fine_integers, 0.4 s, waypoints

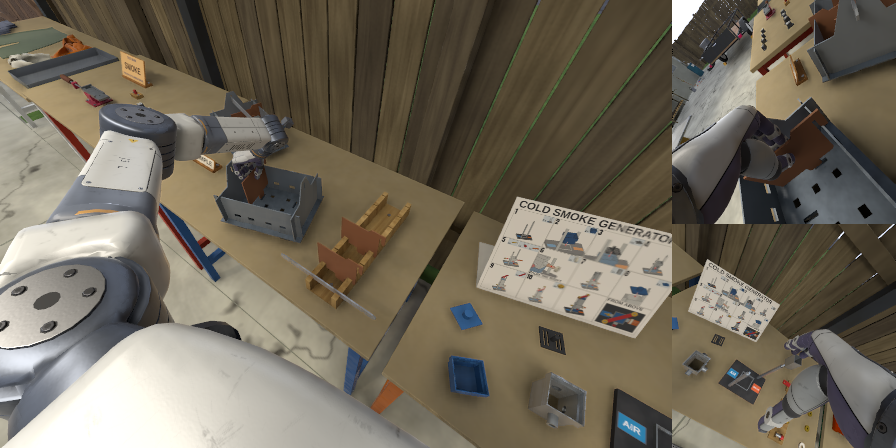R 363 -467 508, 0 0 -100, 100 0 0, 96, tips 15 -12 123, 21 106 124, 4 106 125, -13 107 122, -28 104 102. L 552 638 141, -1 6 -100, 10 -99 -6, 0, tips 15 -39 124, 20 -53 126, 4 -52 125, -13 -49 121, -27 -49 109. Head 33 50. Camera 115 42 717, 54 35 -77, 54 -84 0
36322,-46727,50768,22211,22217,-3,9600,1492,-1203,12306,2112,10564,12424,394,10632,12532,-1255,10668,12163,-2815,10436,10223,55195,63779,14058,-30765,-1582,167,0,1495,-3926,12409,2004,-5272,12605,433,-5222,12526,-1294,-4910,12123,-2676,-4934,10861,5744,8732

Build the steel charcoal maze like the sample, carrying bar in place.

36284,-46777,50759,22222,22207,5,9600,1492,-1200,12307,2112,10562,12425,393,10631,12533,-1256,10666,12164,-2815,10434,10224,55655,63842,13574,-30508,-1714,-135,0,1611,-5681,11723,1963,-4046,12113,445,-5193,12477,-1221,-4632,12043,-2751,-4856,10930,5738,8732
